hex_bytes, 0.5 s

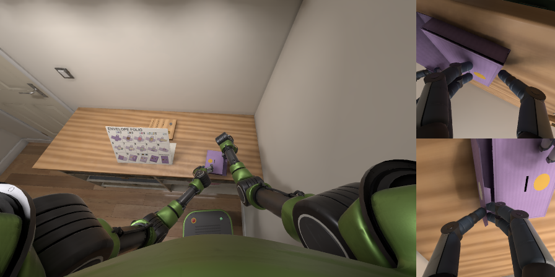R 143 938 429, -8 100 1, -99 -8 15, 0, tips 0 -7 144, 12 6 146, -12 6 147. L -8 968 363, 38 71 60, -91 38 13, 45, tips 0 31 145, 12 -30 146, -12 -31 147. Base. Camera 1827, 0 85 53, 100 0 0

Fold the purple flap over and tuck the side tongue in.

8019377549DA7F87FDFFF80081C7F18007EF7F18007EA7EF7F87FD802800800800A4F800800800800800800800800800800800800
